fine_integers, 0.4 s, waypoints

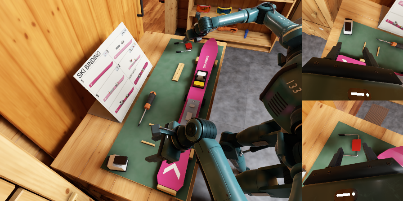R 522 -459 89, 41 -50 -76, -77 -64 0, 60. L 468 296 162, 64 8 -77, 10 -99 -2, 66. Base. Camera 338 536 745, 28 -57 -77, -93 -36 -7
52200,-45878,8886,24461,-11494,8928,6000,46825,29581,16246,-28989,-1339,-10482,6611,0,0,0

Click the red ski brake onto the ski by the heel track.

52633,-47683,6717,22479,-13980,8149,6000,47270,33153,16869,-28492,-3278,-10742,6611,-13,-18,-1
